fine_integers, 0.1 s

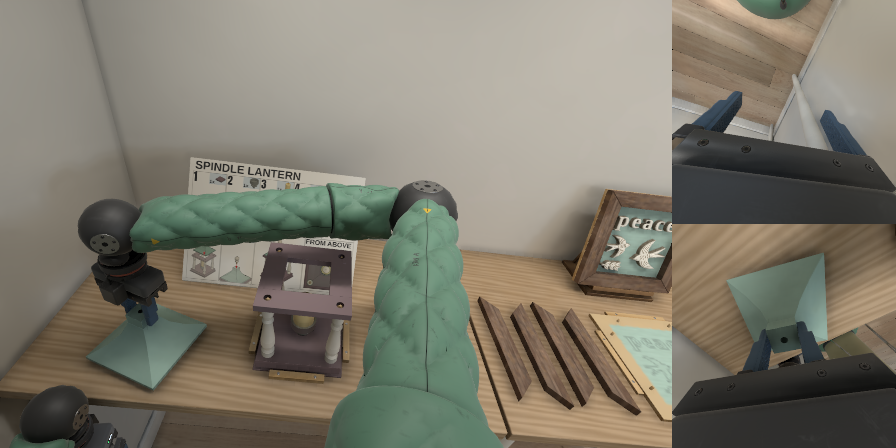R 573 47 957, 0 0 -100, -47 -88 0, 36. L 429 151 677, 0 0 -100, 0 100 0, 110. Camera 108 -199 1528, 79 -17 -59, -13 -98 12
57320,4692,95668,30494,-7546,10,3604,42860,15080,67724,6,-31399,-30,11000

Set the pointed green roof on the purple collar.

57301,4664,95738,30468,-7540,72,0,42853,15080,67728,5,-31410,-21,11000
